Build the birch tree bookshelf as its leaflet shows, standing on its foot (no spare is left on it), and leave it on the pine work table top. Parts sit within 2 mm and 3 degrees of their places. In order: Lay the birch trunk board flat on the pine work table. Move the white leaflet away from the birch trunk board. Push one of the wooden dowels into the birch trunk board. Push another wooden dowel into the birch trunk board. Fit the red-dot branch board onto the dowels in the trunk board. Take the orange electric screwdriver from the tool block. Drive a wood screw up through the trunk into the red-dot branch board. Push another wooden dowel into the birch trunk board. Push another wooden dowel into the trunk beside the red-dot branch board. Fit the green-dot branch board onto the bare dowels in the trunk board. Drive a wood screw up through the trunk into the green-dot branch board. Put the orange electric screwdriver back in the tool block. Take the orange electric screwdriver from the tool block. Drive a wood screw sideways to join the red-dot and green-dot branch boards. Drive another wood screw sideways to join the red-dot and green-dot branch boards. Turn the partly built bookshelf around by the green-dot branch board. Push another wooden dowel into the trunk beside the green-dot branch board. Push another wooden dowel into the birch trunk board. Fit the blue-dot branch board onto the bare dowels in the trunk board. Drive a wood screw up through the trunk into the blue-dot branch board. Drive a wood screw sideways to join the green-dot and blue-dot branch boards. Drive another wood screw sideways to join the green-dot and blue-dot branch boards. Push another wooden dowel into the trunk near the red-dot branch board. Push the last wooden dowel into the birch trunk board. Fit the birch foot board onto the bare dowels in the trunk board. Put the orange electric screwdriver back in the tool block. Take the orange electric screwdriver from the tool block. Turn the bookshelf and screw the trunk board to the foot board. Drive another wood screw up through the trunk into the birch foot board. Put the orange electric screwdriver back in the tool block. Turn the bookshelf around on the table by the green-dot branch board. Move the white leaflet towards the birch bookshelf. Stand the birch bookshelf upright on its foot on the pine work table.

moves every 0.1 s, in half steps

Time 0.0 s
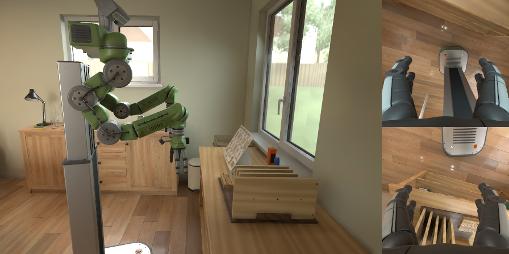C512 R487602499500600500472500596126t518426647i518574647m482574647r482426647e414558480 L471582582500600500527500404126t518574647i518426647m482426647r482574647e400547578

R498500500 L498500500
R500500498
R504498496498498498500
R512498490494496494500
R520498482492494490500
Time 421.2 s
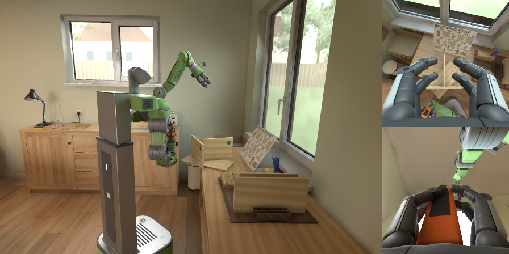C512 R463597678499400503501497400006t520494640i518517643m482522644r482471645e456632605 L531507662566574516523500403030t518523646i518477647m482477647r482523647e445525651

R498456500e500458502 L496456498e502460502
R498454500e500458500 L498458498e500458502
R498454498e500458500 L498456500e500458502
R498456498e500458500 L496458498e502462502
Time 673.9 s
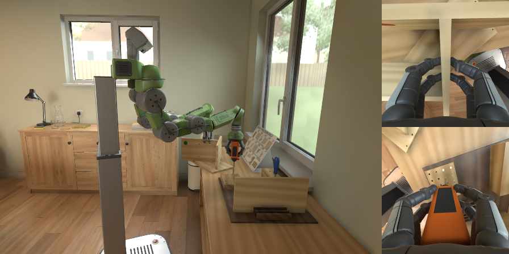C512 R570613576499600496596500474030t519477645i518523645m482526646r482475646e507560538 L535617659502600501474501404008t519512645i518489646m482490645r482514645e468571624

R506504504i501451467m501449470r501550469
R506506504i501451467m501449470r501550469
R506506502i501451467m501449470r501550469
R506506502i501451467m501449470r501550469
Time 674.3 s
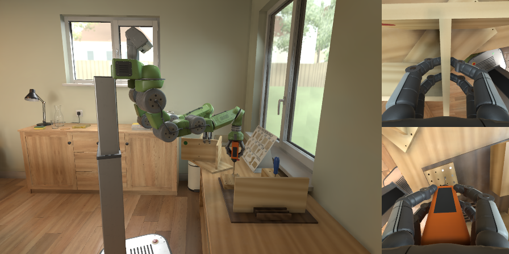C512 R571614576499600496596500474030t519477645i518523645m482526646r482475646e507560538 L535617659502600501474501404008t519512645i518489646m482490645r482514645e468571624

R506506504i501451467m501449470r501550469
Ri501451467m501449470r501550469
R504502504i501451467m501449470r501550469
R504502504i501451467m501449470r501550469
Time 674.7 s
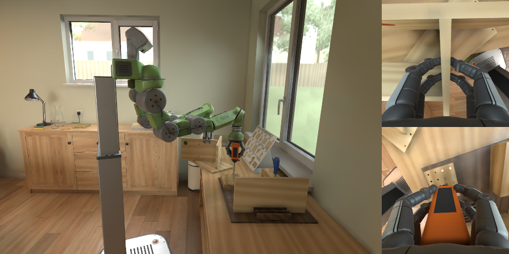C512 R571614576499600496596500474030t519477645i518523645m482526646r482475646e507560538 L535617659502600501474501404008t519512645i518489646m482490645r482514645e468571624

R504504504
R504504504
R504506502
R504508502
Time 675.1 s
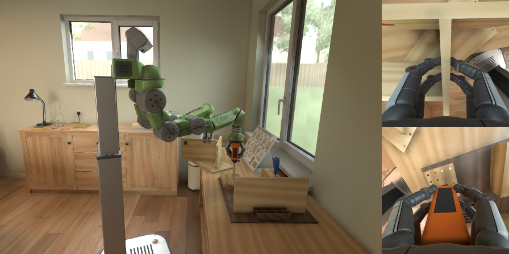C512 R571615576500600496596500474030t519477645i518523645m482526646r482475646e507561538 L535617659502600501474501404008t519512645i518489646m482490645r482514645e468571624

R502510502
R502512504
R502512504
R502514502
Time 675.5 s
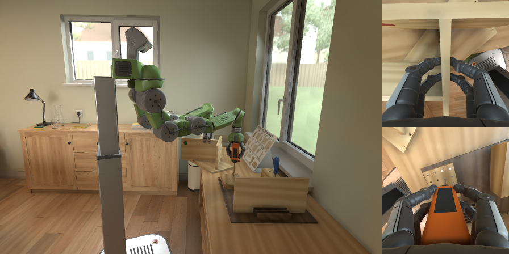C512 R571616576500600496596499474030t519477645i518523645m482526646r482475646e507561538 L535617660502600501474501404008t519512645i518489646m482490645r482514645e468571624

R502516502
R504514502
hold
hold
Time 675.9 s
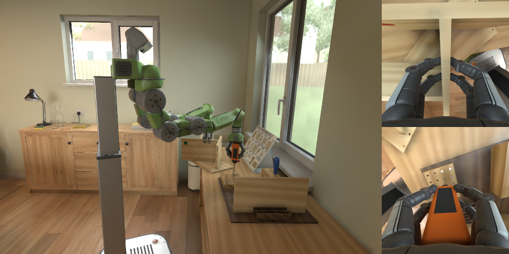C512 R571616576500600497596499474030t519477645i518523645m482526646r482475646e507561538 L535617660502600501474501404008t519512645i518489646m482490645r482514645e468571624

hold
hold
hold
R502512502
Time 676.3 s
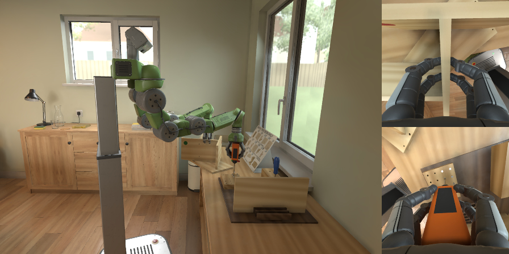C512 R571616576500600497597499474030t519477645i518523645m482526646r482475646e507561538 L535617660502600501474501404008t519512645i518489646m482490645r482514645e468571624

R502508502
R502506502
R502500502
R504494502
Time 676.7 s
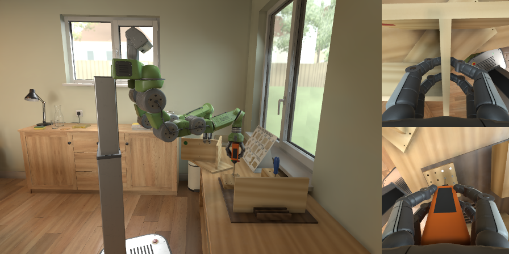C512 R571616576499600496596500474030t519477645i518523645m482526646r482475646e507561538 L535617660502600501474501404008t519512645i518489646m482490645r482514645e468571624

R504486504
R504480504
R502476504
R504474504
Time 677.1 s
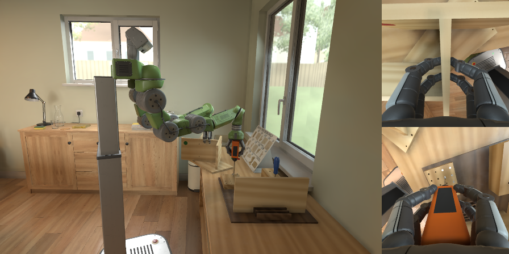C512 R571611576500600496596499474030t519477645i518523645m482526646r482475646e507559538 L535617660502600501474501404008t519512645i518489646m482490645r482514645e468571624

R504470504
R504470504
R504468504
R502472504
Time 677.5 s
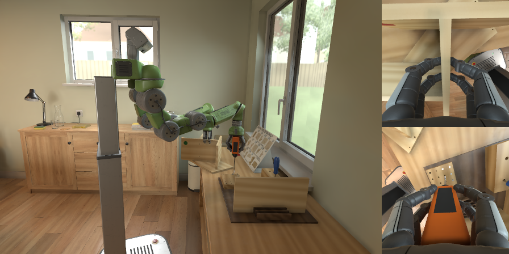C512 R571605576500600497596499474030t519477645i518523645m482526646r482475646e507555539 L535617660502600501474501404008t519512645i518489646m482490645r482514645e468571624

R502480502
R504488502
Re502504502
R504498504
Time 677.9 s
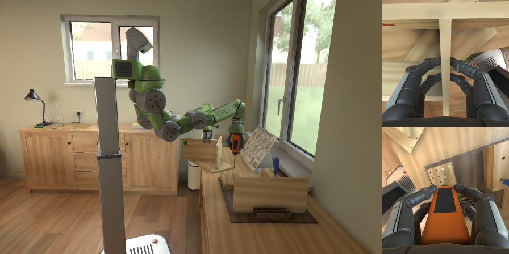C512 R571602576500600497596499474030t519477645i518523645m482526646r482475646e508553539 L535617660502600501474501404008t519512645i518489646m482490645r482514645e468571624

hold
hold
R484498516508500498500
R464492528518500496500 L498544498
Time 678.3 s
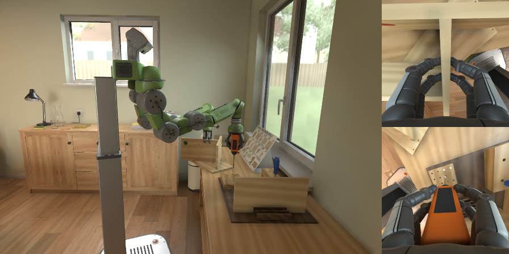C512 R570602577500600499596499474030t519477645i518523645m482526646r482475646e506555538 L535617660502600501474501404008t519512645i518489646m482490645r482514645e468571624

R446490536526500494500
R438494536530500492500 L498546498
R438504528534498492500
R442514518536498492500
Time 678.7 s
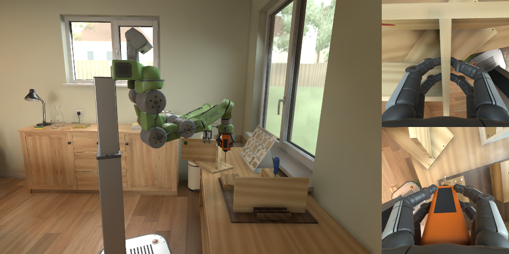C512 R555601584507597524597499474030t519477645i518523645m482526646r482475646e493563531 L535617660502600501474501404008t519512645i518489646m482490644r482514645e468571624

R448526504534500494500
R450536496534500494500
R452542492536498492500
R452544490536498492500
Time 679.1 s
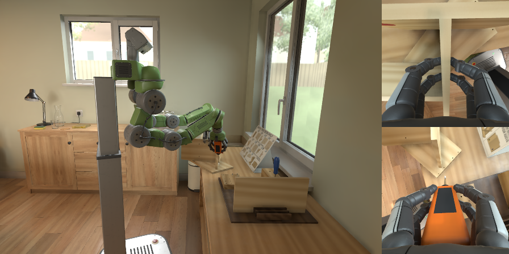C512 R544608583513587548597499474030t519477645i518523645m482526646r482475646e476576518 L535617660502600501474501404008t519512645i518489646m482490645r482514645e468571624

R450542496534498492500
R448536508534498492500
R442528524534500492500
R440520538534500494500
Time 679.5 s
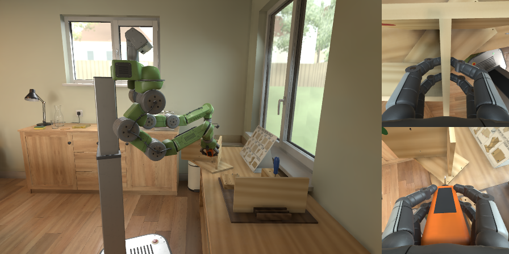C512 R532613585518571568597500475030t519477645i518523645m482526646r482475646e458585507 L535617660502600501474501404008t519512645i518489646m482490645r482514645e468571624

R436514552536498492500
R434512562536498492500
R436518570536498492500
R440526572536498492500
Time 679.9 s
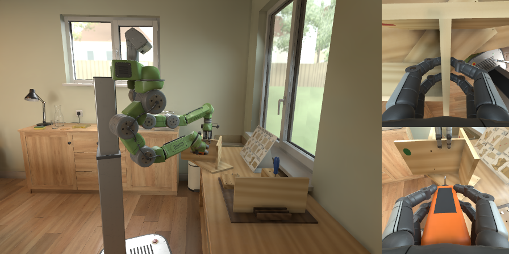C512 R517616598521549584597500476030t519477645i518523645m482526646r482475646e446590499 L535617660502600501474502404008t519512645i518489646m482490645r482514645e468571624

R446542566536498492500
R454558556536498492500
R468578542534498492500
R478592530532498494500
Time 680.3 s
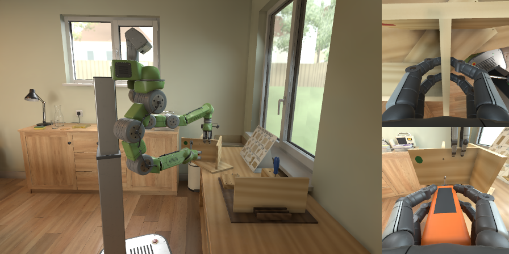C512 R507627608523525594597500477030t519477645i518523645m482526646r482475646e443598493 L535617660502600501474502404008t519512645i518489646m482490645r482514645e468571624

R488598518530500494500
R496596510526500494500
R502582508520500496500
R506562512514500496500
